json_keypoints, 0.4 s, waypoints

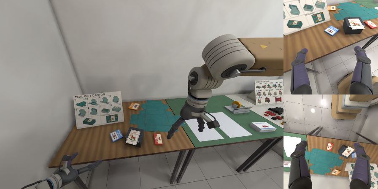R 316 -258 365, 0 0 -100, 0 100 0, 126, tips 0 -74 146, 0 74 147. L 430 199 154, 74 -41 -54, -48 -88 1, 126, tips 0 75 146, 0 -74 147. Base. Head -13 30. Camera 103 -21 695, 85 -20 -49, -23 -97 0
{"right": {"points": [316.2, -257.7, 485.3, 316.1, -330.6, 365.3, 316.2, -184.5, 365.4], "thumb": [0.0, -74.4, 146.1], "index": [0.0, 73.7, 146.7]}, "left": {"points": [341.0, 247.9, 218.9, 394.7, 135.0, 154.7, 464.6, 263.3, 153.9], "thumb": [0.0, 74.5, 146.0], "index": [0.0, -74.0, 146.6]}, "base": [0.0, 0.0, 0.000], "head": [-0.232, 0.515]}

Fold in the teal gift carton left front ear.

{"right": {"points": [318.2, -257.1, 484.6, 317.9, -330.1, 364.6, 318.0, -184.0, 364.7]}, "left": {"points": [343.2, 248.1, 217.9, 396.5, 135.2, 153.5, 466.7, 263.4, 152.8]}, "base": [35.2, -3.2, -0.051]}
